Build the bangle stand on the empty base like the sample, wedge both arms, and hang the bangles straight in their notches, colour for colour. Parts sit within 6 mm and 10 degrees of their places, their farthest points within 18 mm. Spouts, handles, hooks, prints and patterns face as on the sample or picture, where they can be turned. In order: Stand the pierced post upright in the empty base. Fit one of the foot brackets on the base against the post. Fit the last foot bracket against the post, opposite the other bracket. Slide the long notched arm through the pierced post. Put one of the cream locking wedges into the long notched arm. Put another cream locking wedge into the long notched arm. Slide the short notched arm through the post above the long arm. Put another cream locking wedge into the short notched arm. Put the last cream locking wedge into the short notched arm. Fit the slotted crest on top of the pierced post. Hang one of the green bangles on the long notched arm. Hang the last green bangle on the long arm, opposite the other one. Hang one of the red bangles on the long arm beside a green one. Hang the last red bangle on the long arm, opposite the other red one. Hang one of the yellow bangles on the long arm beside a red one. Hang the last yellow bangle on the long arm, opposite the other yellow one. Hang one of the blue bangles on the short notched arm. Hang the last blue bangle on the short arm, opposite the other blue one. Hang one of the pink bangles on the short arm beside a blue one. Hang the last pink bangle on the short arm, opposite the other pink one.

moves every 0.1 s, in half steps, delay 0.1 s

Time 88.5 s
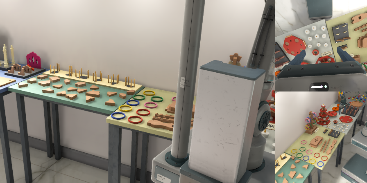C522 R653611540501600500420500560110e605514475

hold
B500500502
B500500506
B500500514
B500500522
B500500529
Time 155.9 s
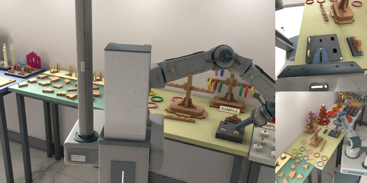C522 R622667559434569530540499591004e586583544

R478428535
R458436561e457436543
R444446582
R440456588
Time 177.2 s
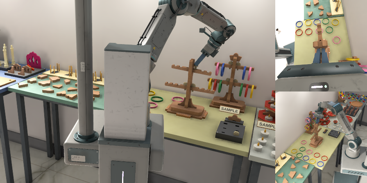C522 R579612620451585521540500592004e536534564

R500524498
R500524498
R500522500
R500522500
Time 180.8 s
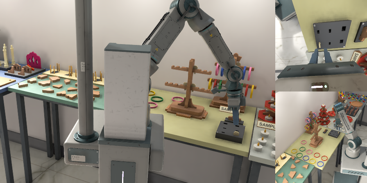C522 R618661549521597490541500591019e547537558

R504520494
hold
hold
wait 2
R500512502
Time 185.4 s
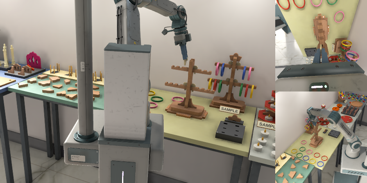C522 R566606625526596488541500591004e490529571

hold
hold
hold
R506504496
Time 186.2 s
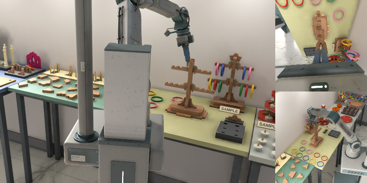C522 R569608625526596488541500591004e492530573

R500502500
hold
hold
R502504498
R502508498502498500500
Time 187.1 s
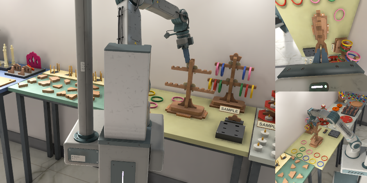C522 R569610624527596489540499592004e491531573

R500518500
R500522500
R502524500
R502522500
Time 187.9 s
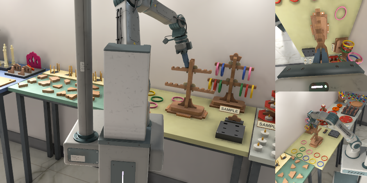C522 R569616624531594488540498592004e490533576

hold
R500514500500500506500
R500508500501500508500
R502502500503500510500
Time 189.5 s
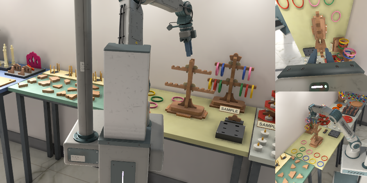C522 R572600623522597495540496592027e494527569

R593516454505498508500e557510510
R589536456504498506500
R587548458504500506500
R581556460504500506500
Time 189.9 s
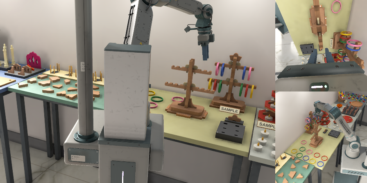C522 R592604614517599498540495592027e507528570

R577564461502500506500
R573572465502500504500
R570576467502500504500
R564580468502500504500
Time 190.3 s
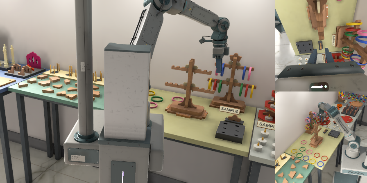C522 R608618606512599500540495592027e521534573

R560584470502500504500
R556588474502500506500
R554590476502500506500
R550594479500500506500
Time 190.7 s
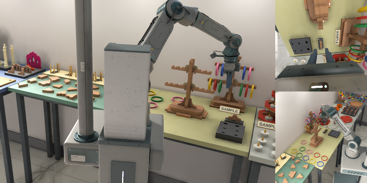C522 R621636600508600501540496592027e536544576

R543596481500500504500
R537594485502500504500
R529586486502500506500
R521568491500500506500
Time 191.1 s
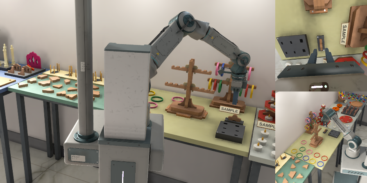C522 R630656597503600501540498592027e550557578

R510548497500500504500
R502524500
hold
hold
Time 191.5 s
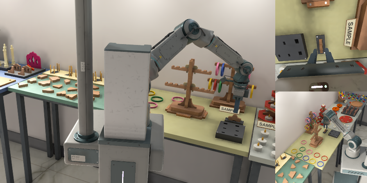C522 R632665596501600500540499592027e556564578

hold
R500512500
R500526502e503520510
R500534502
R498532500
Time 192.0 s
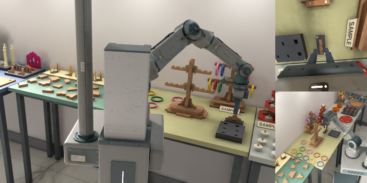C522 R632667596501600501540499592027e556566579

R500526498
R500520498
R500512500
hold
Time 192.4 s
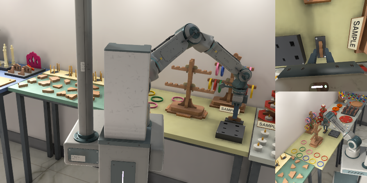C522 R632673596501600501540499592027e557570580

hold
R500500500500500502473
hold
hold
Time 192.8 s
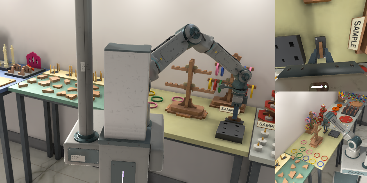C522 R632674596500600501540499592011e558570580

hold
R500496502
R500482502
R498462500
R490436501
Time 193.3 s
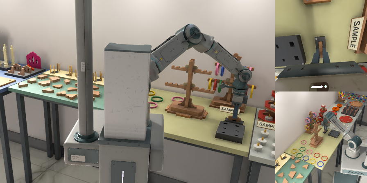C522 R632672596500600500540500592010e557569579

R478416502502500502500
R462404503
R450400504502500504500
R444400504502500504500
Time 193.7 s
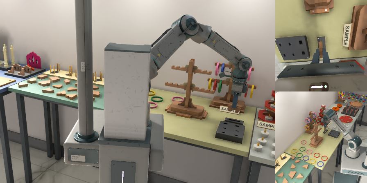C522 R627656596499600501540499592010e551558578

R442402502
R440402502502500502500
R440402502
R440402504e436444475
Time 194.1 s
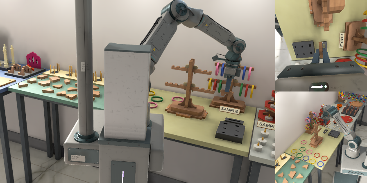C522 R615635597498600503540498592010e538542573

R439404510500500502500
R437406518
R436408522
R436414532
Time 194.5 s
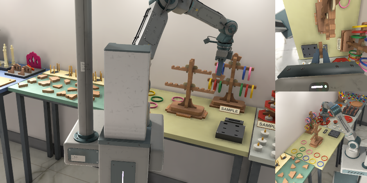C522 R602615599498600503540498592010e525531567

R433422543498500500500
R432432555
R431442565498500498500
R431460571498500498500
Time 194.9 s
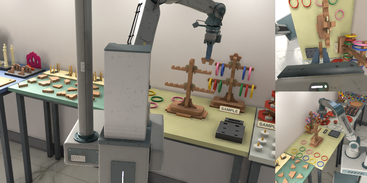C522 R588598607498600502540499592010e514525562

R437478570498500498500
R454502553498500498500
R474520530498500498500
R489518511
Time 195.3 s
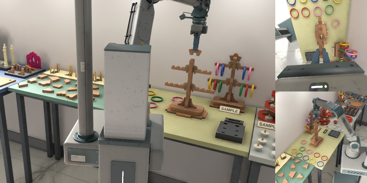C522 R575593621500600501540499592010e508525564

R498508504
hold
hold
R500510500
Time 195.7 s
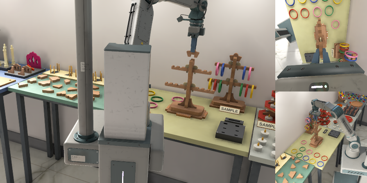C522 R574595622500600500540499591010e507525565

R502520500500500498500
R502524500
R500520500
R500516500
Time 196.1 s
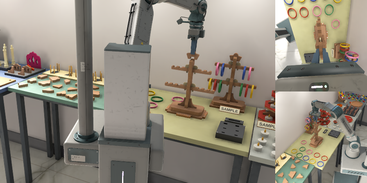C522 R574599622501600500540499591010e507526566

R500516500
R500522500
R500528500
R500532500
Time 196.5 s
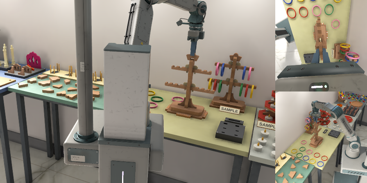C522 R574600622501600501540498592010e507526566

R502536500
R502536500
R500536500
R500528500
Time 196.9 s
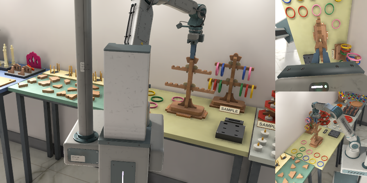C522 R574604622501600501540498592010e507526567

R500522500
hold
hold
R500510500
R500502502496500502518
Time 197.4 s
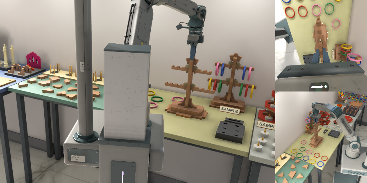C522 R574605622501600501540498592010e507527567

R498500500
hold
hold
R500494500
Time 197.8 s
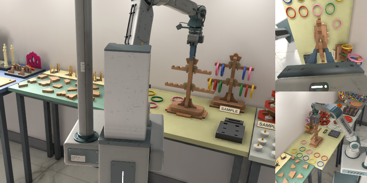C522 R573605622501600500540500592028e507527567

R502478502
R498458502500498500500e492494493
R480442505502490498500
R457442511500480500500
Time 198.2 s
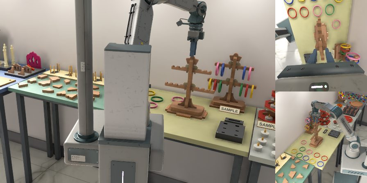C522 R573599622501600500539500592028e507526567

R430474523500474500500
R415520534500474500540
R415556542500478500540
R427574541498482500540
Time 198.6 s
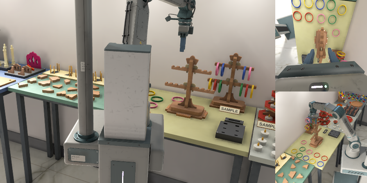C522 R558597628501600500522499597061e501523562

R437584542498486500519
R443588542500488500500
R447590544502490500500
R449592545502490500500
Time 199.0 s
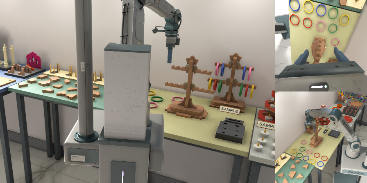C522 R545614637501600500512500599087e496527568

R451592547500490500500
R451592545500490500500
R449590547500492500500
R448588549502492500500e476552550
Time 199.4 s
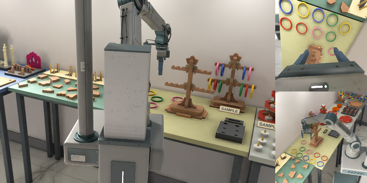C522 R534634647501600500505500600087e493535578

R444586550502492500500
R442584550500492500500
R440580550500492500500
R438580550502492502500
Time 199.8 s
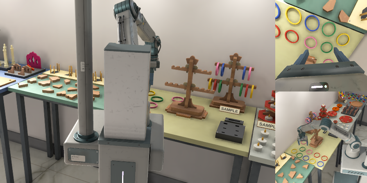C522 R522652657501600500499500600087e488546589

R441578548502492502500
R447572540502492500500
R462560527500492500500
R477544514
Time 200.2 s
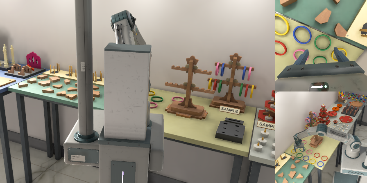C522 R510668667501600500493500600087e484560597

R492524505
hold
hold
hold
R502510500502498500500
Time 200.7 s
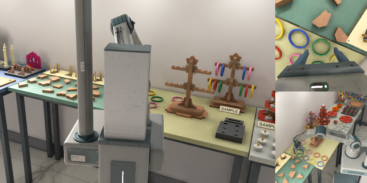C522 R508673668500600500492500600087e484564600

R502522500
R502528500
R500526500
R500522500
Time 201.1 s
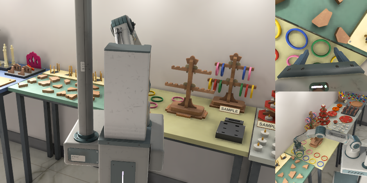C522 R508676668500600501491499600087e484566600

R500516500
R500510500
hold
hold
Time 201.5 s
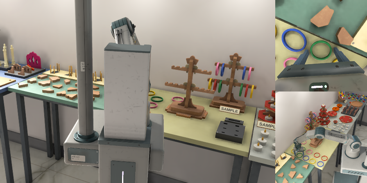C522 R508680668500600501491499600087e484568602

R500498500500500500496
hold
R500500500500500500496
R500500500500500500496
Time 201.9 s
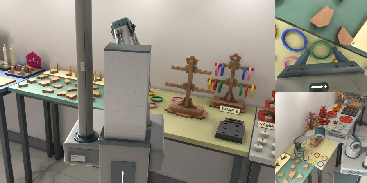C522 R508680668500600501491499600083e484568602

R500500500500500500496
R500500500500500500496
R500500500500500500496
hold
R502498500500500500496
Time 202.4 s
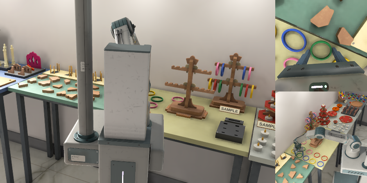C522 R508680668500600501491499600076e484568602

R502484500
R502468498498502498500
R502464496495502490500
R504470494491502479500
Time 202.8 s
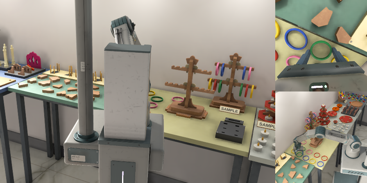C522 R509676668502600500492500600076e484566601

R509476489488504473500
R515476481486506467500
R524476476486506465500
R526478474487506463500
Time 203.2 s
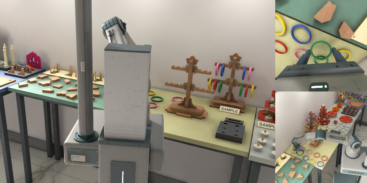C522 R511670665522597491496510599076e474568599

R530480472485506463500
R530480470485504463500
R532480470487504463500
R532480470487504461500
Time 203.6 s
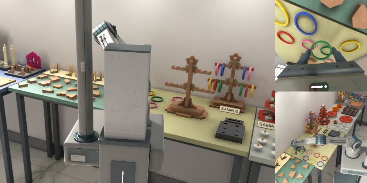C522 R517666659546587481504520598076e464573598

R530478470487504461500
R528476472487504463500
R528474470489504463500
R528474470489504461500
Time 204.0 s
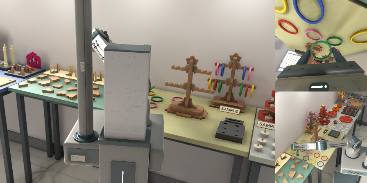C522 R523661653567569472513526596076e455581597

R524472470489504461500e463552491
R524470472489504461500e465556490
R524470470489504461500
R524470470489502463500
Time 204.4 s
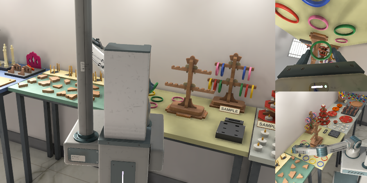C522 R529655646582545465524528593076e448591595

R526472470489502463500
R528476472489502461500
R528482476489502463500
R527484480490500465500
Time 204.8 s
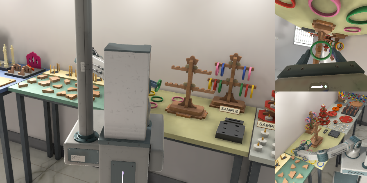C522 R534650640590518461533528590076e443602593

R525490488492500473500
R517496493495500482500
R508500497
R504500498498500496500
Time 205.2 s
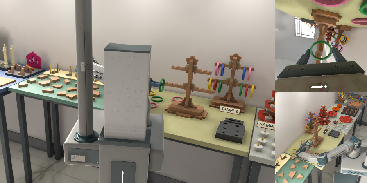C522 R538648638592501461538526589076e443613593

hold
R500500500500500500500
R502500498
R517500493
